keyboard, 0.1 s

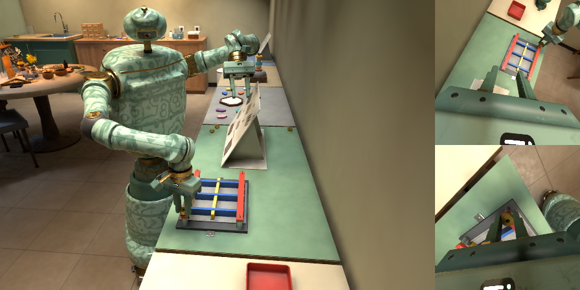R -113 584 723, 0 100 -1, -87 0 50, 25. L 80 320 1038, 6 77 -63, -100 0 -10, 40. Base. Camera 652, -1 45 89, 100 2 0

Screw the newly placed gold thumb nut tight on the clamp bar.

R> s1 e11 x6
